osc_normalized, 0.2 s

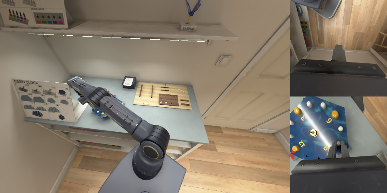R 593 -185 60, -45 2 -89, 5 100 0, 13. L 171 380 252, 1 0 -100, -48 88 0, 0. Base. Head -54 49. Camera 18 -64 686, 39 -53 -75, -81 -59 0

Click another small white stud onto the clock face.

[-0.002, -0.002, 0.001, 0.000, 0.000, 0.000, 1.00, 0.000, 0.000, 0.000, 0.000, 0.000, 0.000, 1.00, 0.000, 0.000, 0.000, 0.000, 0.000]
